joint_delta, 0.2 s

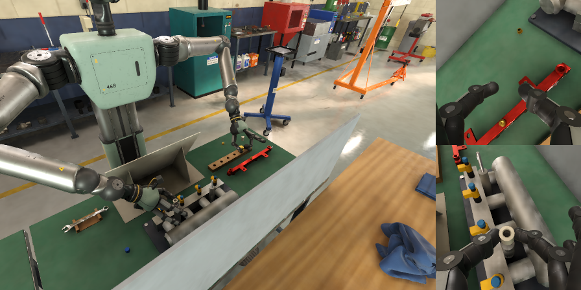R joints 77 49 -109 104 -16 5 154, 547 -47 153, 24 74 -62, 96 -28 4, 11, tips 0 -17 144, 23 78 145, 0 12 145, -23 78 145. L joints 79 96 -123 120 0 -13 130, 476 410 140, 71 -21 -67, -60 -67 -43, 23, tips 0 21 145, 23 -100 132, 0 -20 147, -23 -102 129. Torso joints 876. Base. Camera 1022 -284 833, -58 54 -61, 65 76 5

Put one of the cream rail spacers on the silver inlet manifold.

R485494499488510500489489t500515494i500500500m500480490r500500500 L500500500500500500500501t500500500i500497497m500500500r500500500 B500500500
